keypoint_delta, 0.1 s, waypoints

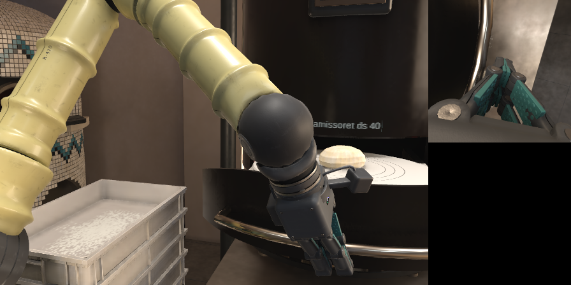R 168 264 513, 42 87 27, -31 41 -86, 0. Camera 588, 0 17 99, 100 0 0

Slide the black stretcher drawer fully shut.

R513501543501499502501500502
